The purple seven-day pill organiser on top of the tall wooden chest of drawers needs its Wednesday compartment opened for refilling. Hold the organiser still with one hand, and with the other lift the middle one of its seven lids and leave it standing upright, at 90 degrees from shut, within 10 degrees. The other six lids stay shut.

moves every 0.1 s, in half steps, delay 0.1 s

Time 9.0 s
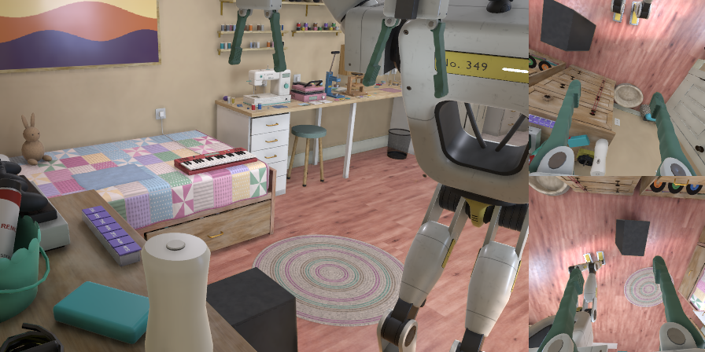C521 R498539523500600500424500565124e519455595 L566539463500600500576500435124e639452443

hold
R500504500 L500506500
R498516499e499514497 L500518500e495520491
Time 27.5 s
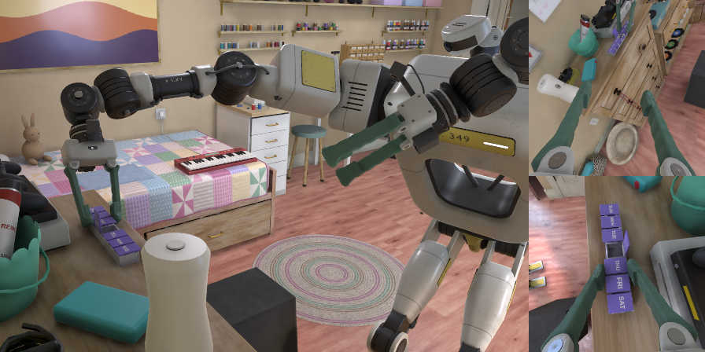C521 R426607454530576442421486441038e483548537 L532566430417555498537559572090e654530386

hold
hold
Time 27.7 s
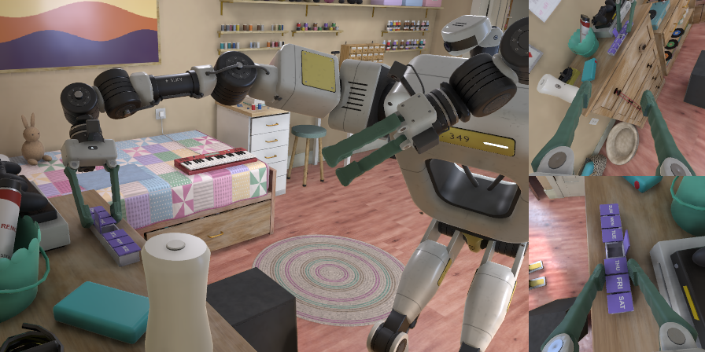C521 R426607454530576442421486441039e483548536 L532566429417555498537559572090e654530386

hold
hold
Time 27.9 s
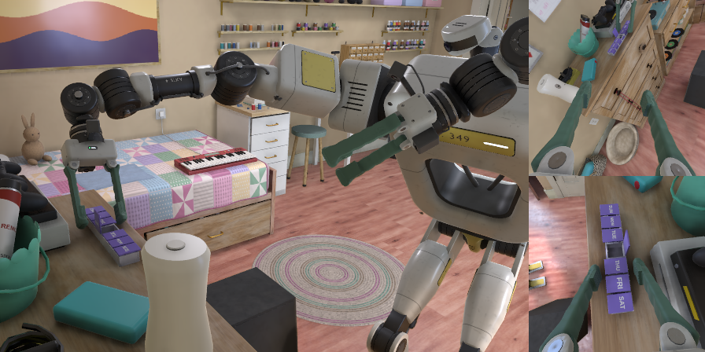C521 R426607454530576442421486441059e483548536 L532566429417555498537559572090e654530386

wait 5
R500498500
R499492502
R496482505
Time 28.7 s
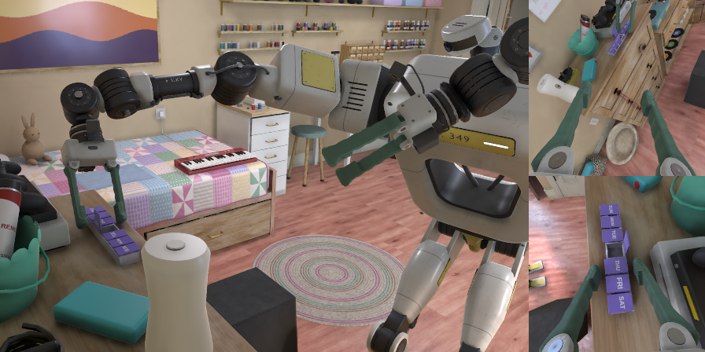C521 R426607454530576442421486441059e483548536 L532566430417555498537558572090e654530386

R494468510
R496450516
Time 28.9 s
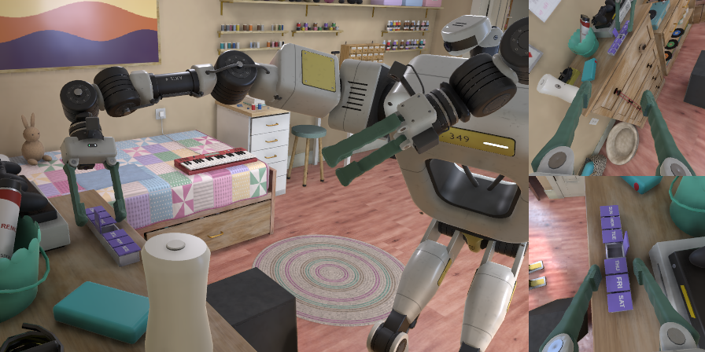C521 R425605455530576442421486441059e483548536 L532566429417555498537558572090e654530386

R500442520500500500525
R513450521
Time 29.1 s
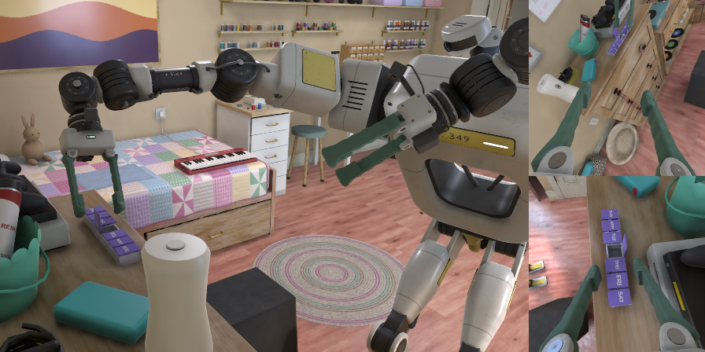C521 R424600456530576442421486441059e483545537 L532566429417555498537558572090e654530386

R524460525
R534462532
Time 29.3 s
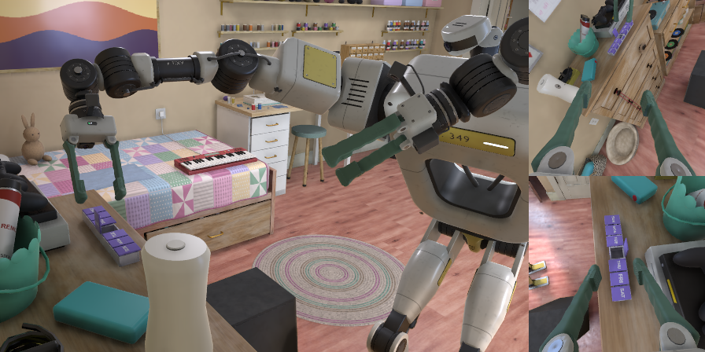C521 R426594458529576442421485441061e483540541 L532566429417555498537558572090e654530386

R537464535
R536470533
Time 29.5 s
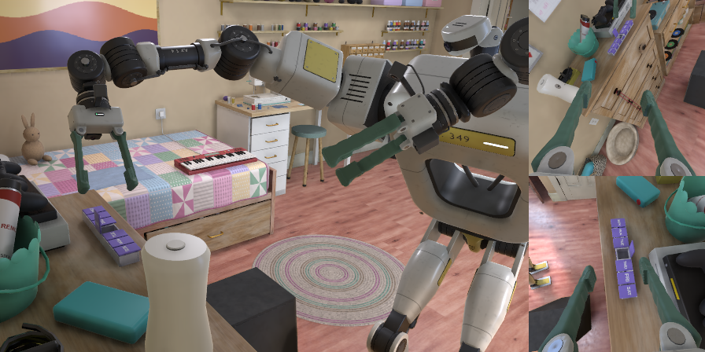C521 R429590462529576442421485441084e484532548 L532566429417555498537558572090e654530386

R531478528
R524484521501500498500
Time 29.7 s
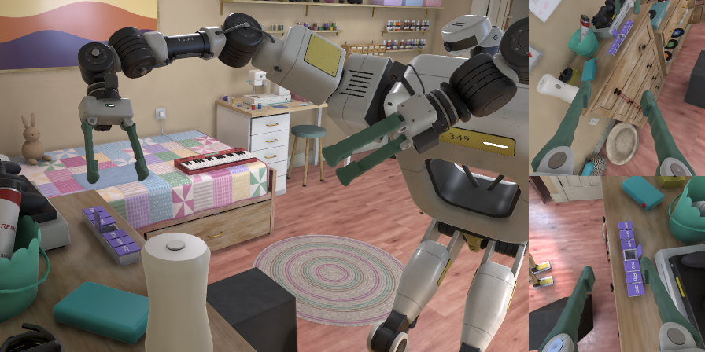C521 R433587465529576442421485441084e486526555 L532565430417555498537559572090e654530386

R513490514
hold
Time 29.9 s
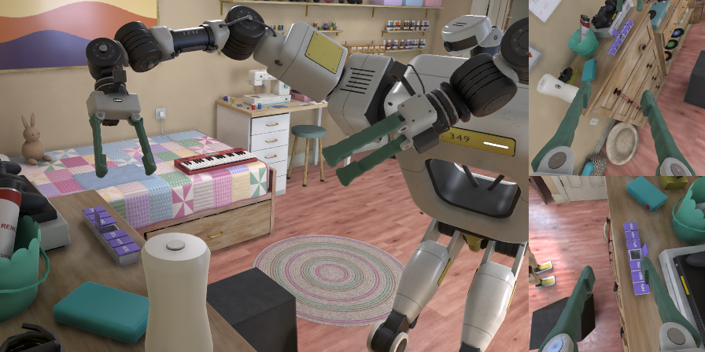C521 R436585468529576442420485441084e487523559 L532566430417555498537558572090e654530386

R502500501
hold
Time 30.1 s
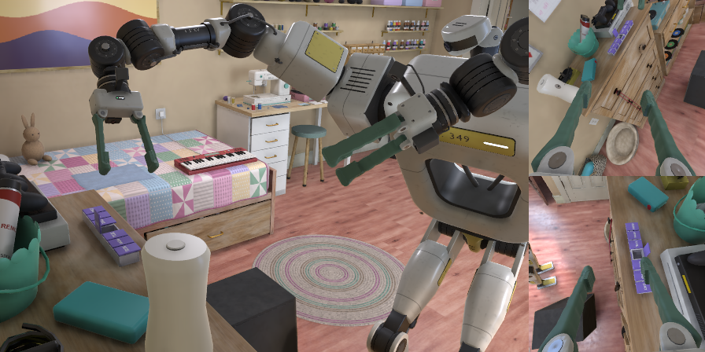C521 R437584469530576442420486441084e487522560 L532566430417555498537558572090e654530386

hold
hold
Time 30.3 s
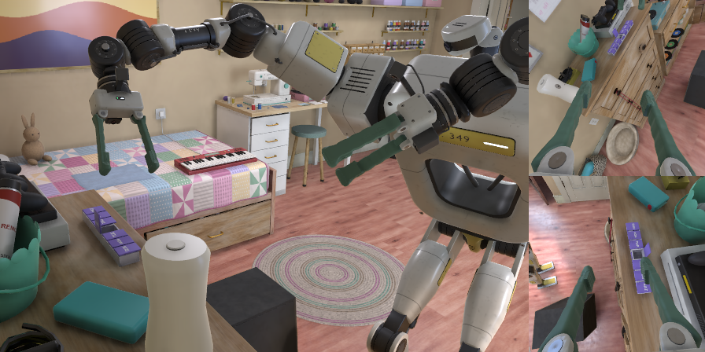C521 R437585469530576442420486441084e487522560 L532566429417555498537558572090e654530386

hold
hold
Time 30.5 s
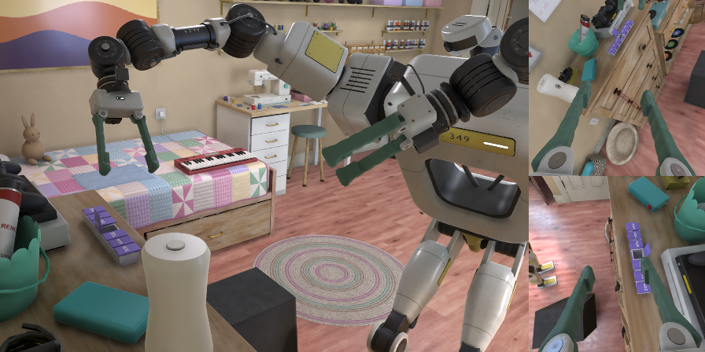C521 R437585469530576442420486441084e487522560 L532566430417555498537559572090e654530386

hold
hold
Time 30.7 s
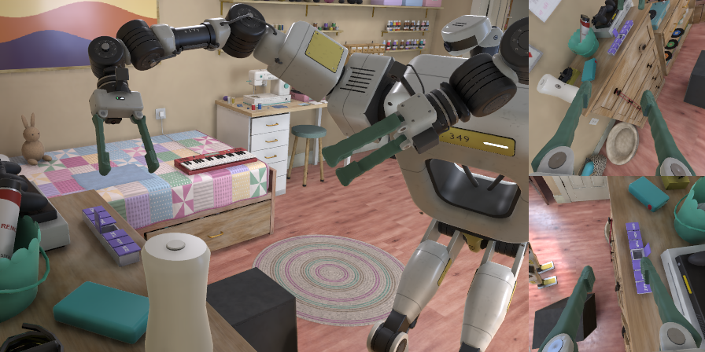C521 R437585469530576442420486441084e487522560 L532566430417555498537559572090e654530386

hold
hold
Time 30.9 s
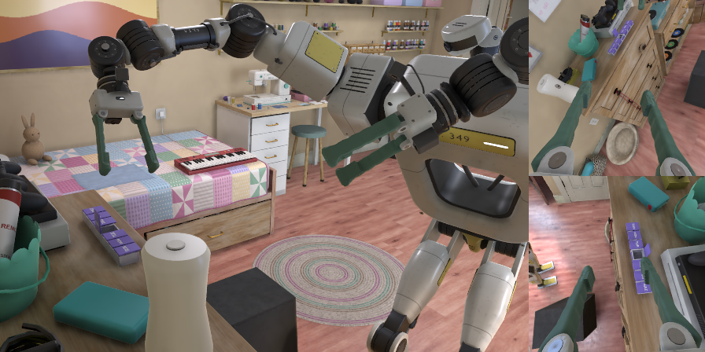C521 R437585469530576442420486441084e487522560 L532566430417555498537559572090e654530386

done
